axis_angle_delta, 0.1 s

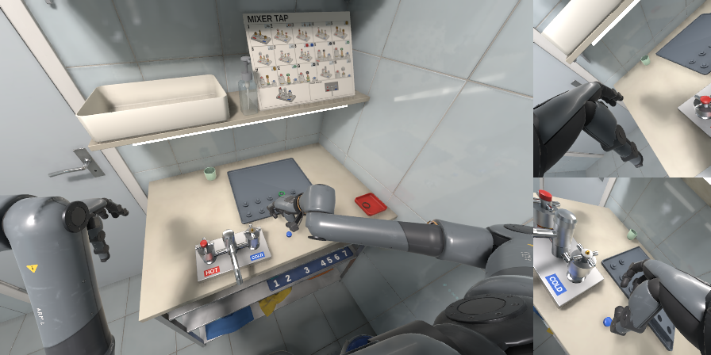R 493 -179 110, 0 1 -100, 91 42 0, 22, tips 17 20 108, 26 73 109, 6 44 75, -13 40 67. L 468 266 272, 0 0 -100, -100 0 0, 96, tips 17 13 122, 29 -106 123, 6 -107 125, -18 -107 121. Base. Camera 130 -23 681, 71 -19 -68, -26 -96 0

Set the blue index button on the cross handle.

right position: 0.3 -2.4 -4.0; rotation: 0.00 -0.01 -1.00 2.9; gripper: 2.2; thumb: 0.0 -0.1 0.0; index: 0.0 0.0 0.0; middle: 0.0 0.0 -0.1; ring: 0.0 0.0 0.0
left position: 0.0 0.0 0.0
base: 0.0 0.0 0.0
